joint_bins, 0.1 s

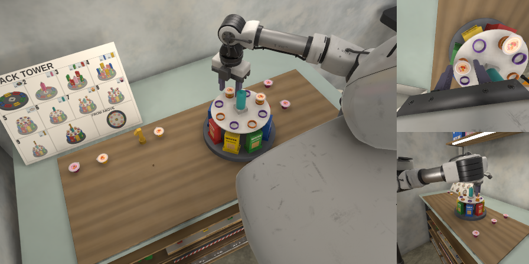R joints 62 100 -84 105 -79 94 105, 719 -68 153, 0 0 -100, -87 -50 0, 48. Torso joints 603. Base. Camera 82 297 862, 58 -22 -78, -42 -91 -6

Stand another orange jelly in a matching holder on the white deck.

126 131 132 125 132 132 128 126 128 128 128 128
